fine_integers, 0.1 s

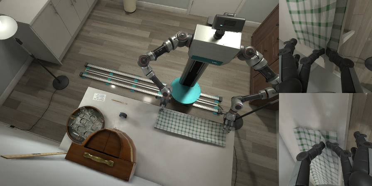R 578 -254 816, 58 0 -82, -82 0 -58, 0, tips 0 -9 145, 23 77 145, 0 7 148, -23 78 145. L 550 339 818, 58 0 -81, -81 0 -58, 0, tips 0 8 146, 23 -77 145, 0 -6 148, -23 -78 145. Base. Camera 1069 -283 2272, -37 -15 -92, -31 95 -3
57793,-25357,81632,-18708,18666,-5962,0,0,-898,14545,2303,7747,14541,0,719,14768,-2303,7750,14537,54963,33857,81770,-18632,18720,-6022,0,0,818,14562,2303,-7741,14502,0,-644,14759,-2303,-7773,14501,0,0,0

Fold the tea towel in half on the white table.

57525,-25561,81009,-18690,18626,-6029,0,0,1902,12882,2303,7742,14546,0,-3423,11786,-2303,7745,14542,54430,33727,81181,-18594,18684,-6094,0,0,-2012,12833,2303,-7804,14487,0,3385,11718,-2303,-7839,14496,2,22,3
